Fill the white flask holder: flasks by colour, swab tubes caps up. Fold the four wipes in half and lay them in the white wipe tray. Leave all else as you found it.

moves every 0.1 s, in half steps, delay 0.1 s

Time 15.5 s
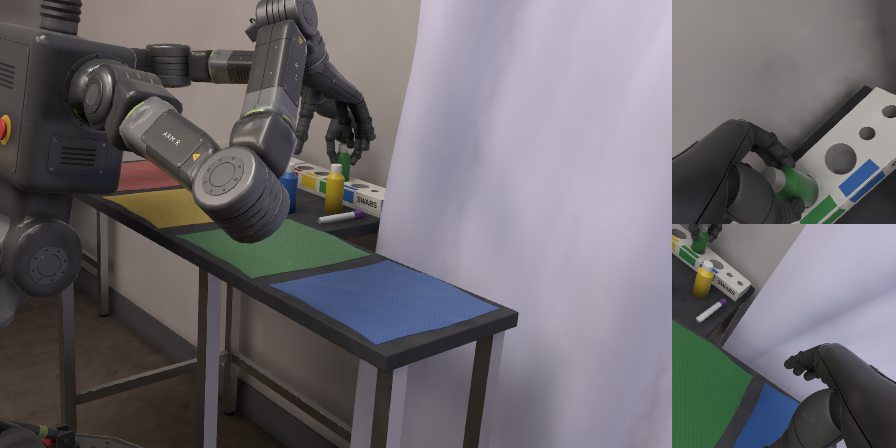C516 R502559565500600500575500566096t515488623i521606624m504606625r487607622l472604602e477563491 L512589684500600500414500449030t515478624i523434625m506432625r490457556l478459551e413545689

L496508501
L498508501
L498512501
L498496499
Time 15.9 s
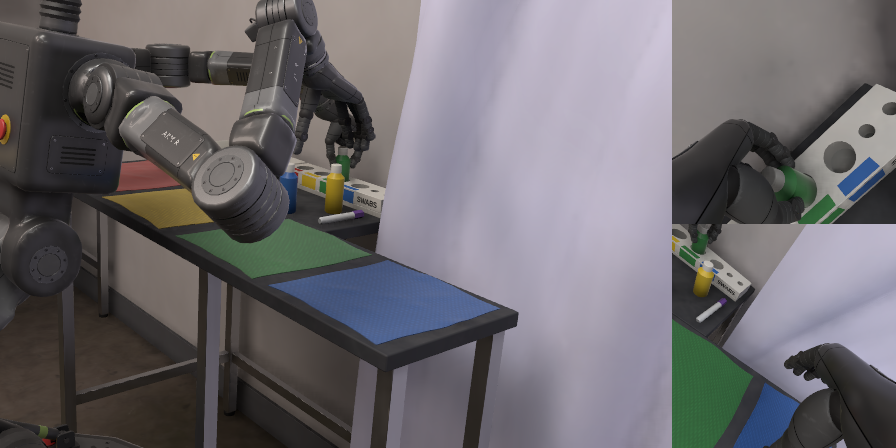C516 R502559565500600500575500566096t515488623i521606624m504606625r487607622l472604602e477562491 L512591684501600500414501449030t515478624i523434625m506432625r490457556l478459551e413545689

hold
hold
hold
hold
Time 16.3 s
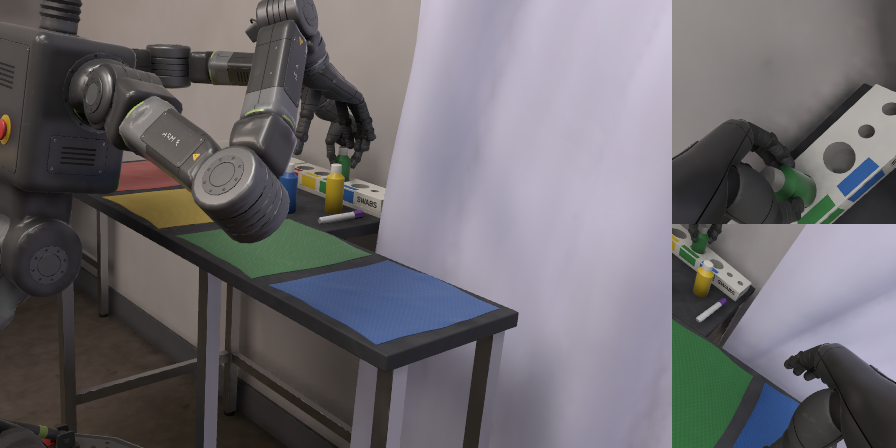C516 R503559565500600500575500566096t515488623i521606624m504606625r487607622l472604602e477562491 L513591684500600500414500449030t515477624i523434625m506432625r490457556l478459551e413545689

hold
Lt500492499i500503499m500505499
Lt500499500i500501500m500501500
Lt500501500i500499500m500499500
